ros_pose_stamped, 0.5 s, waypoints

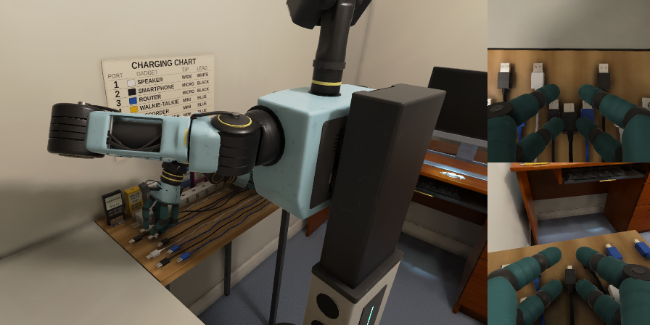R 413 -174 28, -6 -91 -41, -100 7 0, 13, tips 19 -14 131, 19 15 131, -19 15 131, -19 -15 131. L 343 282 52, -6 42 -91, 99 14 0, 17, tips 19 17 131, 19 -16 131, -19 -12 130, -19 15 131. Base. Camera -322 557 579, 68 -60 -42, -65 -76 5
right_pose: {position: {x: 0.4133, y: -0.1740, z: 0.0277}, orientation: {x: 0.572, y: -0.613, z: 0.373, w: 0.397}}
right_gripper: {position: 0.0126}
right_thumb: {thumb_x: 0.0186, thumb_y: -0.0143, thumb_z: 0.1311}
right_index: {index_x: 0.0186, index_y: 0.0145, index_z: 0.1311}
right_middle: {middle_x: -0.0186, middle_y: 0.0149, middle_z: 0.1312}
right_ring: {ring_x: -0.0186, ring_y: -0.0145, ring_z: 0.1311}
left_pose: {position: {x: 0.3430, y: 0.2820, z: 0.0521}, orientation: {x: -0.639, y: -0.737, z: -0.143, w: 0.164}}
left_gripper: {position: 0.0165}
left_thumb: {thumb_x: 0.0186, thumb_y: 0.0166, thumb_z: 0.1311}
left_index: {index_x: 0.0186, index_y: -0.0162, index_z: 0.1313}
left_middle: {middle_x: -0.0186, middle_y: -0.0120, middle_z: 0.1301}
left_ring: {ring_x: -0.0186, ring_y: 0.0151, ring_z: 0.1311}
base: {forward: 0.0000, left: 0.0000, turn_left: 0.000}

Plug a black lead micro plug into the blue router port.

right_pose: {position: {x: 0.4126, y: -0.1752, z: 0.0242}, orientation: {x: 0.572, y: -0.614, z: 0.373, w: 0.397}}
right_gripper: {position: 0.0127}
right_thumb: {thumb_x: 0.0186, thumb_y: -0.0144, thumb_z: 0.1312}
right_index: {index_x: 0.0186, index_y: 0.0151, index_z: 0.1305}
right_middle: {middle_x: -0.0186, middle_y: 0.0070, middle_z: 0.1277}
right_ring: {ring_x: -0.0186, ring_y: -0.0069, ring_z: 0.1277}
left_pose: {position: {x: 0.3425, y: 0.2820, z: 0.0526}, orientation: {x: -0.639, y: -0.737, z: -0.143, w: 0.164}}
left_gripper: {position: 0.0167}
left_thumb: {thumb_x: 0.0186, thumb_y: 0.0159, thumb_z: 0.1312}
left_index: {index_x: 0.0186, index_y: -0.0165, index_z: 0.1314}
left_middle: {middle_x: -0.0186, middle_y: 0.0002, middle_z: 0.1245}
left_ring: {ring_x: -0.0186, ring_y: 0.0020, ring_z: 0.1259}
base: {forward: 0.0000, left: -0.0001, turn_left: 0.000}
